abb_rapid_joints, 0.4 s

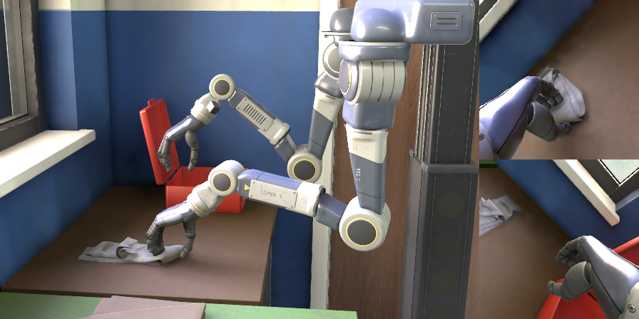R joints 21 23 -17 108 13 -92 -6, 501 -220 953, 0 0 -100, 99 13 0, 40, tips 15 19 124, 21 74 125, 4 75 125, -13 75 121, -27 77 109. L joints -78 10 61 94 -8 -54 0, 486 34 819, 13 -4 -99, -95 27 -14, 42, tips 15 -18 124, 21 -75 125, 4 -75 125, -12 -74 122, -27 -77 109. Torso joints 619. Base. Camera 271 1365 1362, 4 -97 -24, -100 -5 0
T_ROB_R: MoveAbsJ [21.3,22.6,-16.7,107.7,13.3,-92.5,-6.3], vmax, fine, tool0;
T_ROB_R: g_MoveTo 40.4;
T_ROB_R: Set_thumb [15.0,19.0,124.4];
T_ROB_R: Set_index [20.6,74.4,125.2];
T_ROB_R: Set_middle [4.2,74.6,125.5];
T_ROB_R: Set_ring [-12.7,74.7,121.4];
T_ROB_R: Set_little [-27.3,77.1,109.3];
T_ROB_L: MoveAbsJ [-77.7,9.6,60.6,94.4,-8.3,-54.1,0.1], vmax, fine, tool0;
T_ROB_L: g_MoveTo 41.8;
T_ROB_L: Set_thumb [14.8,-18.0,124.3];
T_ROB_L: Set_index [21.1,-74.7,125.2];
T_ROB_L: Set_middle [4.0,-74.8,124.9];
T_ROB_L: Set_ring [-12.4,-74.3,121.6];
T_ROB_L: Set_little [-27.4,-76.5,109.4];
Set_torso [619.4];
Set_base [0.0,0.0,0.0];

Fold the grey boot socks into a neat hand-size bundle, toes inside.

T_ROB_R: MoveAbsJ [21.3,22.7,-16.7,107.7,13.3,-92.6,-6.3], vmax, fine, tool0;
T_ROB_R: g_MoveTo 39.9;
T_ROB_R: Set_thumb [15.0,19.2,124.4];
T_ROB_R: Set_index [20.5,74.4,125.1];
T_ROB_R: Set_middle [4.2,74.7,125.5];
T_ROB_R: Set_ring [-12.6,75.0,121.1];
T_ROB_R: Set_little [-27.2,77.1,109.3];
T_ROB_L: MoveAbsJ [-76.3,11.3,60.5,93.1,-8.6,-54.3,-1.7], vmax, fine, tool0;
T_ROB_L: g_MoveTo 28.8;
T_ROB_L: Set_thumb [14.8,-24.4,124.3];
T_ROB_L: Set_index [21.2,-67.2,125.2];
T_ROB_L: Set_middle [4.0,-69.1,124.9];
T_ROB_L: Set_ring [-12.4,-65.6,121.6];
T_ROB_L: Set_little [-27.4,-68.5,109.4];
Set_base [0.1,0.0,0.0];
